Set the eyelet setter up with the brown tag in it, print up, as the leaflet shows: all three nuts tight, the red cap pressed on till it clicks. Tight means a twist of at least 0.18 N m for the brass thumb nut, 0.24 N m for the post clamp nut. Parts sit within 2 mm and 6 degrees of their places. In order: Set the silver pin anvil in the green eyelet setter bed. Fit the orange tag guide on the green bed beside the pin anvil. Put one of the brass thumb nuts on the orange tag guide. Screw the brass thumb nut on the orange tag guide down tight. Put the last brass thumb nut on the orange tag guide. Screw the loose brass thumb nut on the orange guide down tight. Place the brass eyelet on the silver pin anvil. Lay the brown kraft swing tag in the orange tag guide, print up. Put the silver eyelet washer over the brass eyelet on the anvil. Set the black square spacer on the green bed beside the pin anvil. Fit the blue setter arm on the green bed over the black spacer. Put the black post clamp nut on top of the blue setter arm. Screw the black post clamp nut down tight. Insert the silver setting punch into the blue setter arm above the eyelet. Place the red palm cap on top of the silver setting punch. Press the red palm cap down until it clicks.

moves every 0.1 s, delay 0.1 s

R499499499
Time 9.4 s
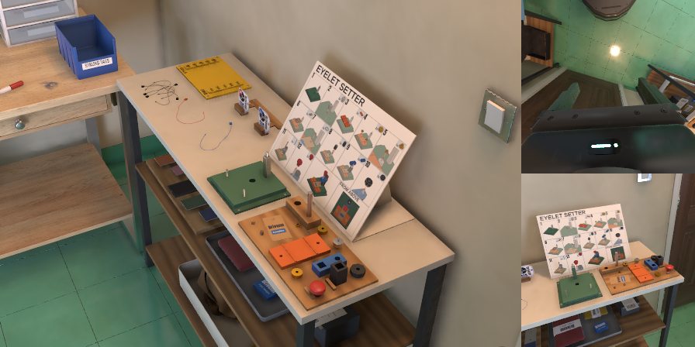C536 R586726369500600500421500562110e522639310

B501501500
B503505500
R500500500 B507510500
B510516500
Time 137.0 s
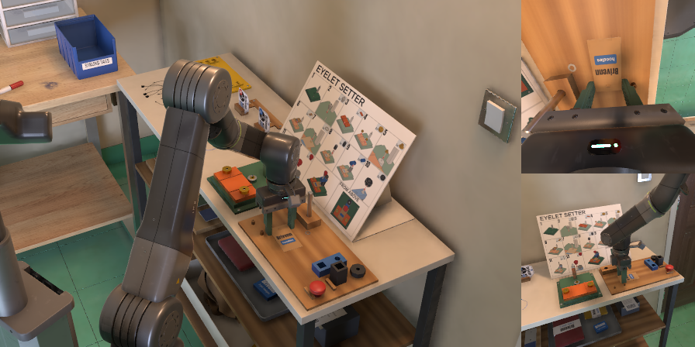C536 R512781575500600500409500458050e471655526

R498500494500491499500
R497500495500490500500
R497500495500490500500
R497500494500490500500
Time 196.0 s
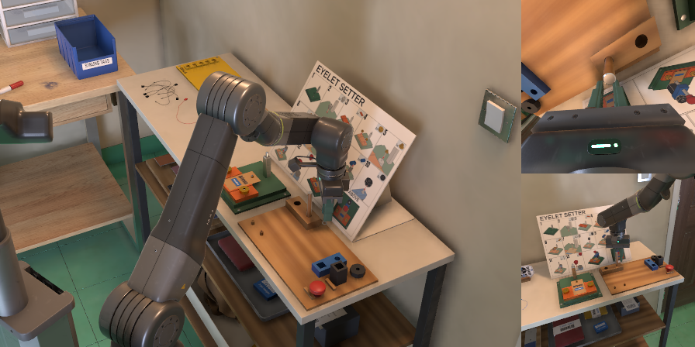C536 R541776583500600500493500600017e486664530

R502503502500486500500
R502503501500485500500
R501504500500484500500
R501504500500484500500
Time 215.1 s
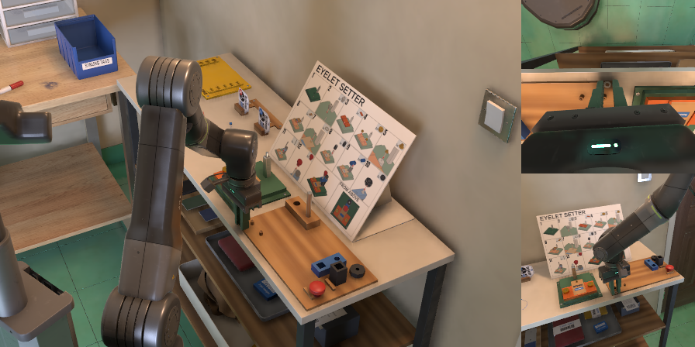C536 R488781580500600500446500584016e459653526

R497501504
R497501504
R497501504
hold
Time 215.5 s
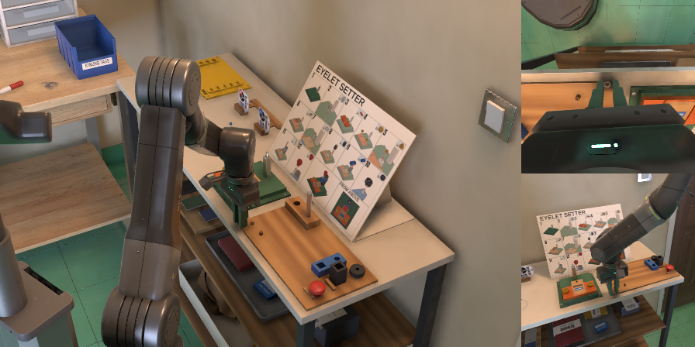C536 R487781582500600499446501584016e458654527

R499501501
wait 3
R500501499
hold
R499501500
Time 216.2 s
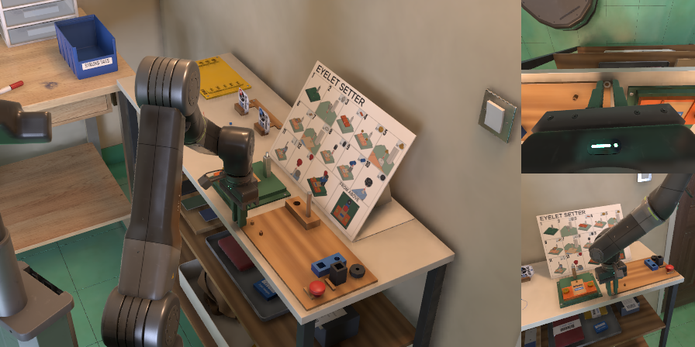C536 R487781583500600499446501584017e458654528

hold
R500501500
R500501500
hold
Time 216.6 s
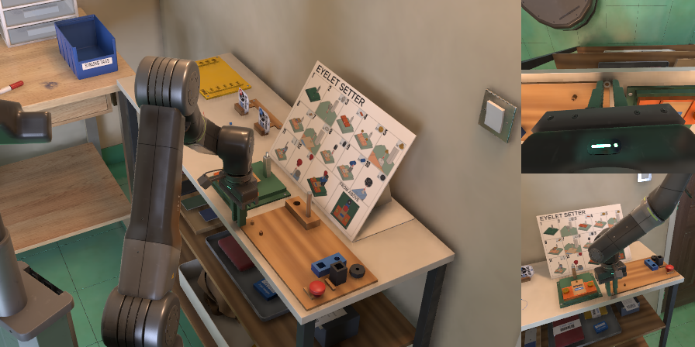C536 R486781583500600499446501584017e458654528

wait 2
R500500498
hold
R500498498
R500496498500501500505
R496495499
R492496500501502500500
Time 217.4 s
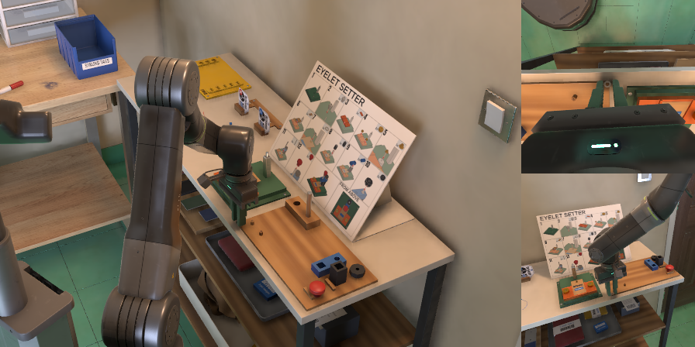C536 R486781583500600499447501585016e458654527

R494498500501512500500
R498499499500524500500
R500500499500538500500
R500499499500547500500
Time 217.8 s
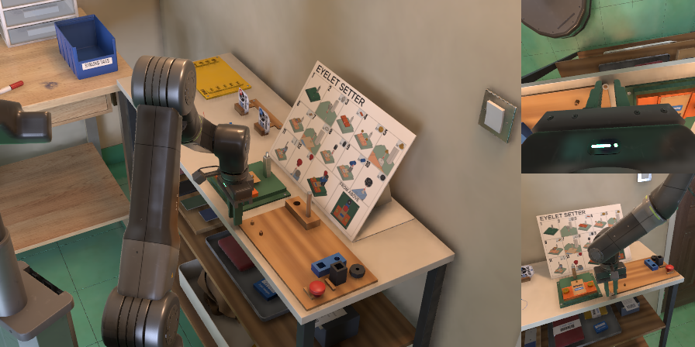C536 R484780583500600500464500593021e456653527

R500499499500542500500
R500500499500532500500
R500502499500517500500
R500503499
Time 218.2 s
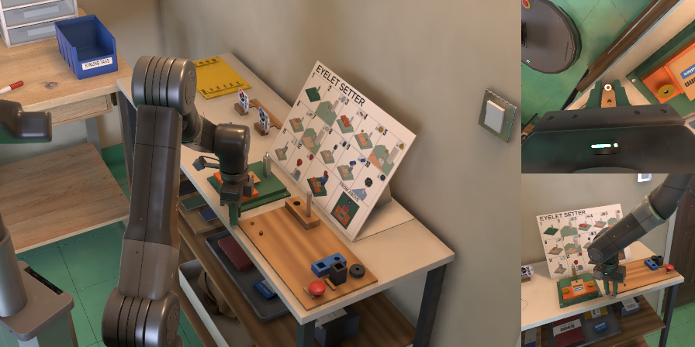C536 R484780583500600500523500597021e456653527

R500503499501501500500
R499502499
R499501499500500500500
hold
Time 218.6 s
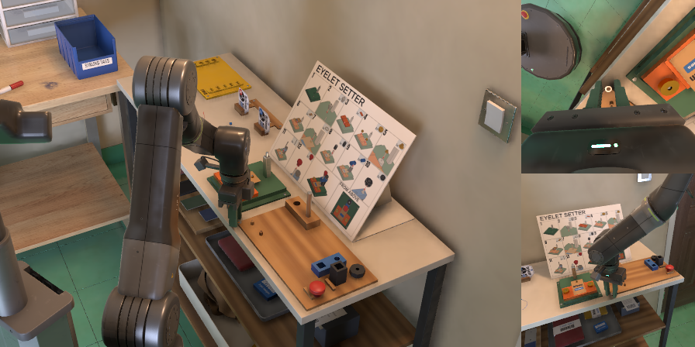C536 R484781583500600500528500596021e456654528

hold
hold
R501500499
R502500499
hold
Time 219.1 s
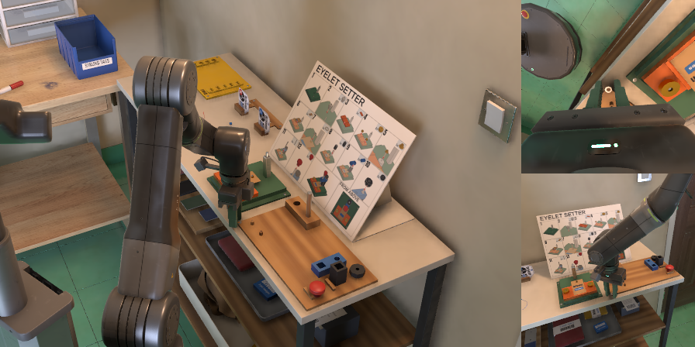C536 R484782583500600500528500596021e457654528

hold
hold
R500499498500500500489
hold
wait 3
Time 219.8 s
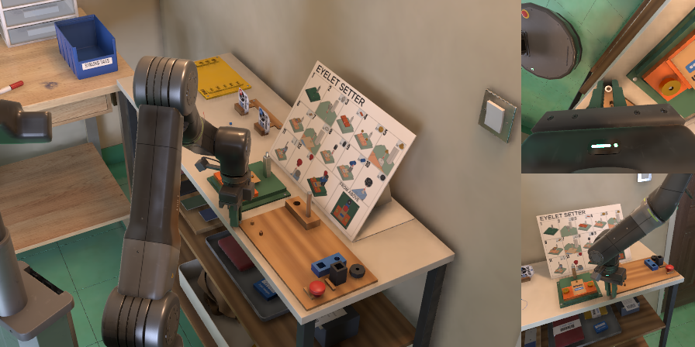C536 R484782583500600500528500596012e457654528

hold
hold
hold
hold
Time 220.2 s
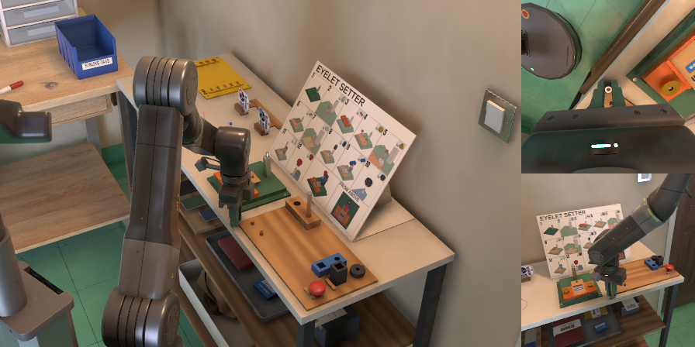C536 R484782583500600500528500596012e457654528

hold
hold
hold
R501498498
R501496498
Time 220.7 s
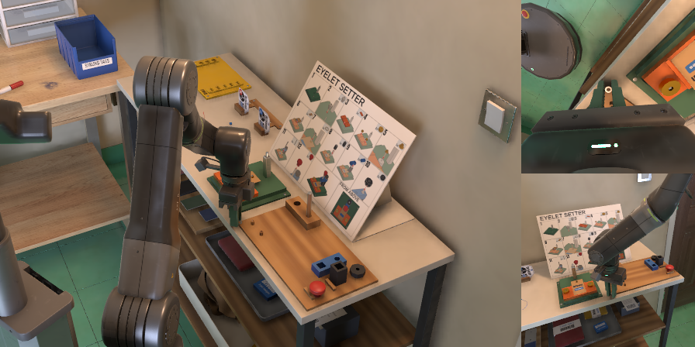C536 R484782583500600500528500596012e457654528

R500493499
R500491499
R500493499
hold
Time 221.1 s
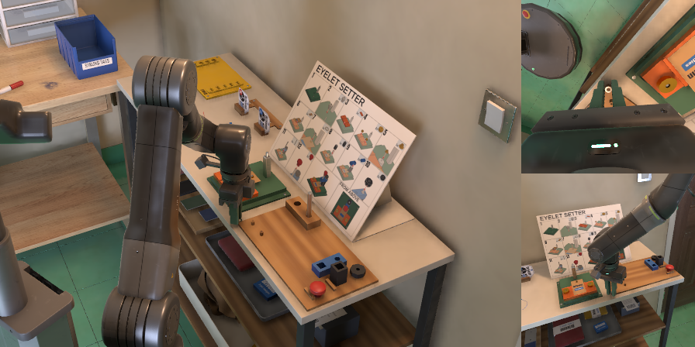C536 R485779583500600500528500596012e456653527

hold
hold
R500492499
R500484500
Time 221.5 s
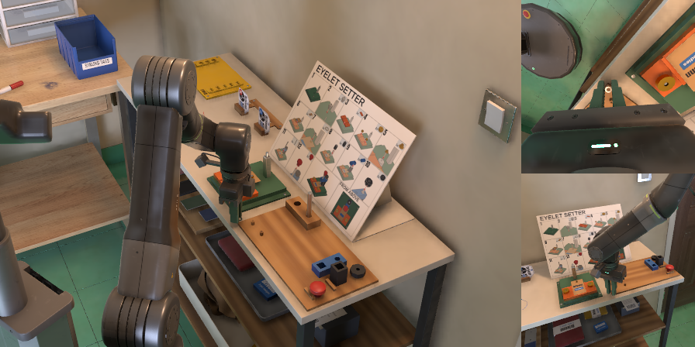C536 R485779583500600499528500596012e456653526

R501481503501500501500
R502482508501500502500
R503486517501500503500
R505490526501500505500
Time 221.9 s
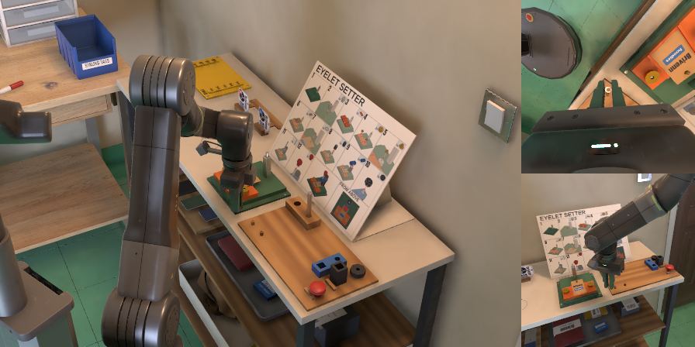C536 R485771586498600501528500596012e456651523

R507494535502501507500
R509496542503501508500
R509498547503501508500
R509500548503501508500
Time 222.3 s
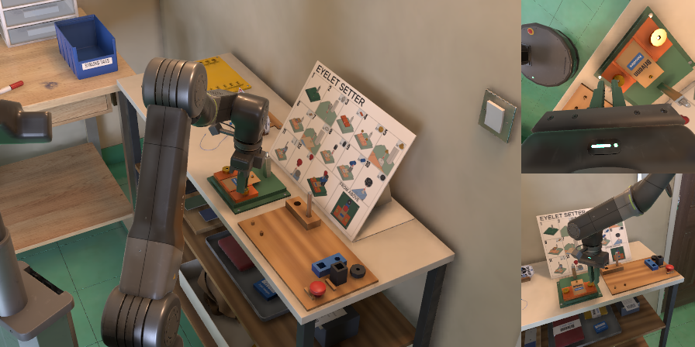C536 R488769603487599504529500596012e460656531

R508503543503501508500
R507505535502501506500
R504507522501501504500
R502508510
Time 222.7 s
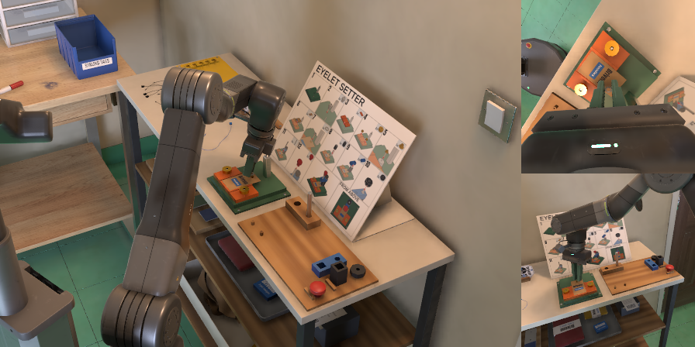C536 R492771621478597506530501595012e467668543

R501505503501500500500
hold
R500499499501500500500
R500499498
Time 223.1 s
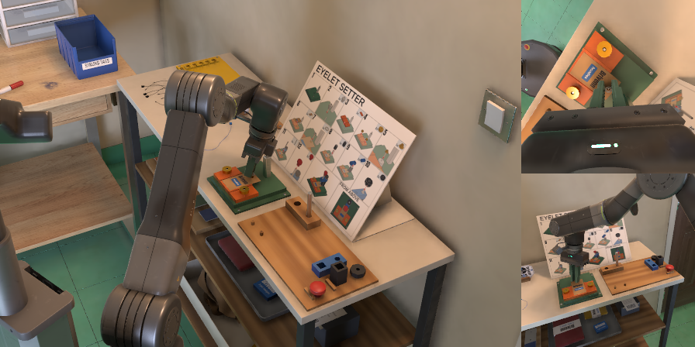C536 R492773623477597507531501595012e468671546

hold
hold
R500501499
R500502499
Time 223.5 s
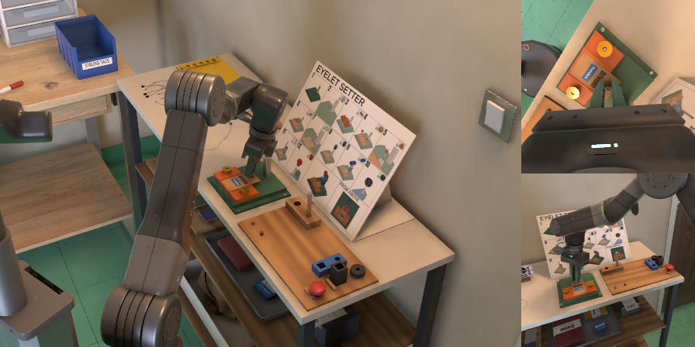C536 R492773623477597507531500595012e468671546

R500502499
R500501499
hold
R500500499
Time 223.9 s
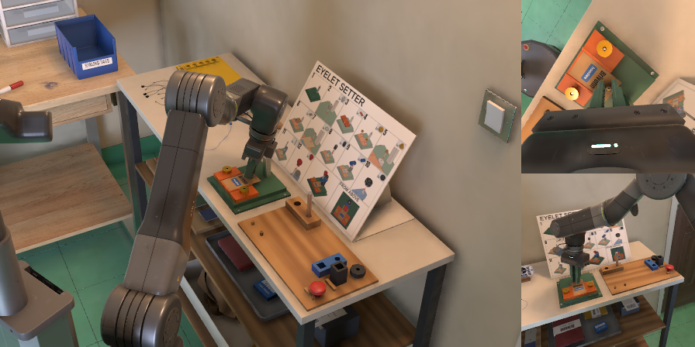C536 R492774623477597507531500595012e468671546

hold
R499499500
hold
hold
R500500499
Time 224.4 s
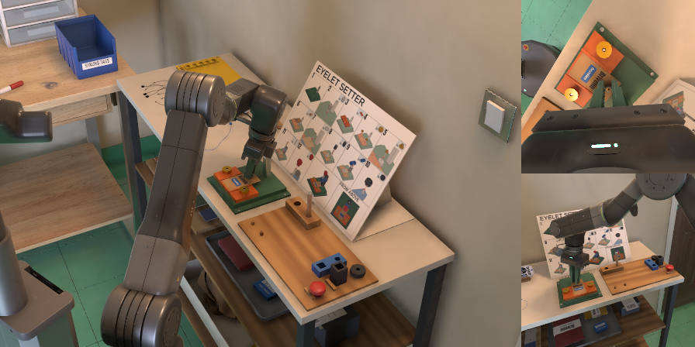C536 R492774623477597507531500595012e468671546

hold
hold
hold
hold
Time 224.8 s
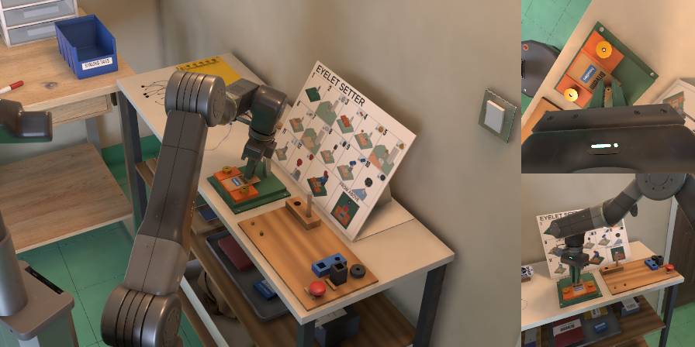C536 R492774623477597507531500595012e468671547

hold
hold
R500500499500500500508
hold
hold
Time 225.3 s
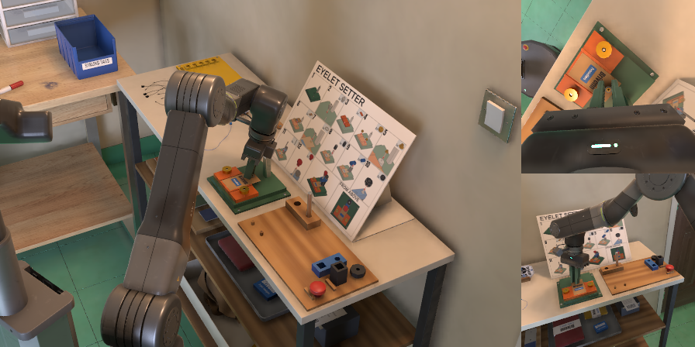C536 R492774623477597507531500595012e468671547

hold
hold
hold
R501493498
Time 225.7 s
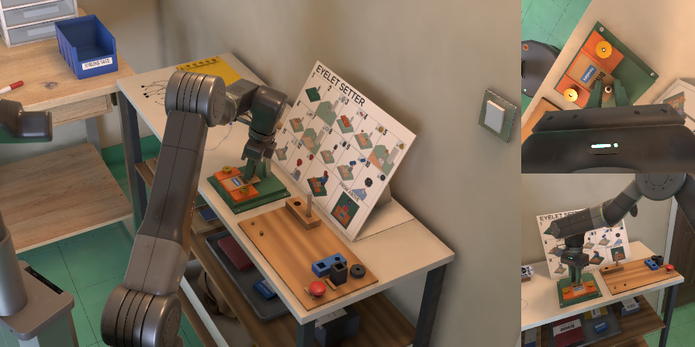C536 R492774623477597507531500595020e468672547

R504484497
R507472496500500500522
R510460495500499500500
R512455492500497499500
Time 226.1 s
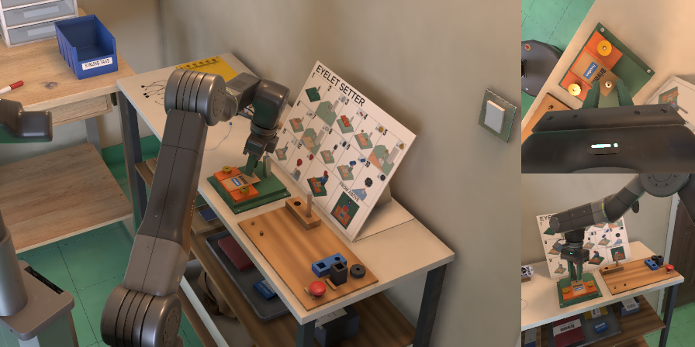C536 R493768622477597507531500595041e468669544

R514456488500495498500
R516463483499493498500
R517471479499492498500
R517481474499491498500
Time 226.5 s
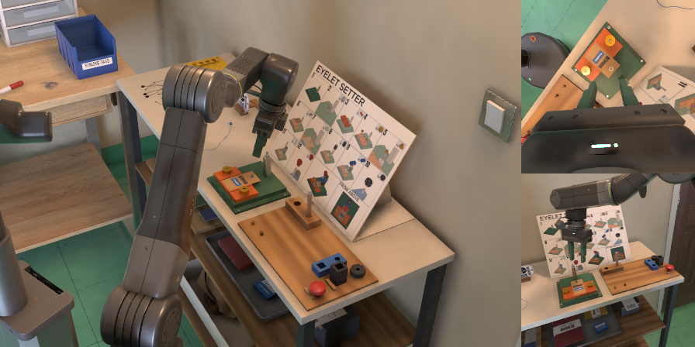C536 R499750618479598505524500597042e468663537

R518490468499491497500
R519498463500491497500
R521505458500490497500
R522510454500488496500
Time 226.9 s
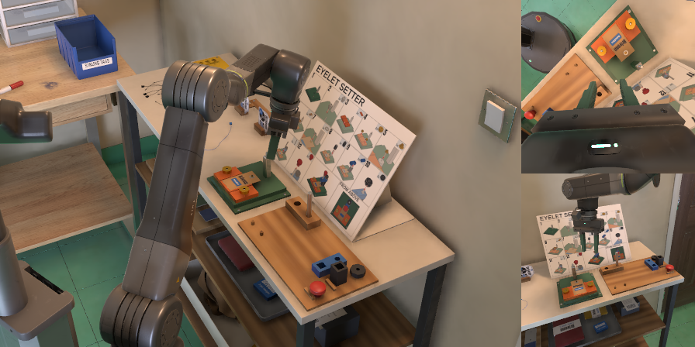C536 R507745605482598502510500599042e470657529

R523511452500488496500
R523510452500488496500
R524511452500488496500
R523511452500487496500
